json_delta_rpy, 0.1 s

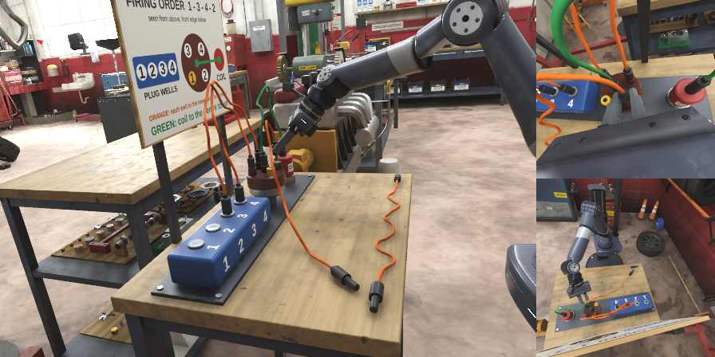R 667 -277 954, 70 6 -71, 8 -100 0, 17. Camera 488 740 1221, 20 -93 -32, -98 -17 -10

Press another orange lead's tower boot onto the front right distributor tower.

{"arm": {"position": {"x": -0.1, "y": 0.0, "z": -2.3}, "grip": 0.00}}
